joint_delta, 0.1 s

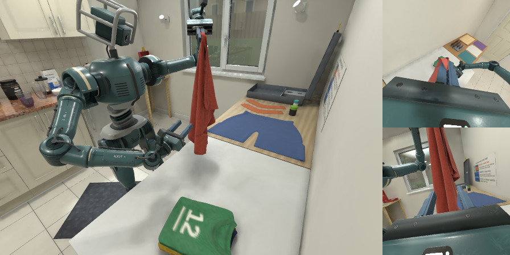R joints 60 42 -83 87 12 52 -123, 479 -30 1106, 2 96 27, 100 -2 0, 51. L joints 99 50 -46 104 -79 72 9, 467 131 1432, 54 -72 -43, -80 -60 0, 3. Torso joints 478. Base. Camera 886 -539 1460, -51 70 -49, 82 57 -3

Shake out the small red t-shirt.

R475458512454507521477499 L519506486527458502566498 B500500500
